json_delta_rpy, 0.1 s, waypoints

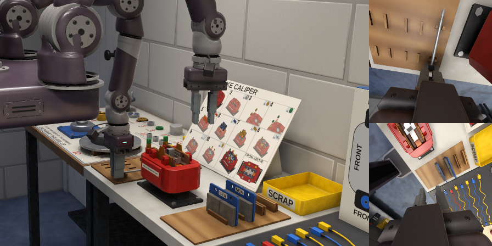R 393 -189 256, -1 0 -100, 94 -34 -1, 28. L 325 139 21, 0 0 -100, 0 -100 0, 13. Base. Camera -314 -1185 557, 53 81 -25, 84 -54 4

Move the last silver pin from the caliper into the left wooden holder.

{"right": {"position": {"x": -0.3, "y": -0.5, "z": 0.0}, "rotation": {"roll": 0.0, "pitch": 0.0, "yaw": -0.5}}, "left": {"position": {"x": -0.1, "y": 0.0, "z": -1.1}, "rotation": {"roll": 0.1, "pitch": -0.1, "yaw": -0.1}, "grip": 0.00}, "base": {"forward": -0.2, "left": 0.0, "turn_left": 0.0}}
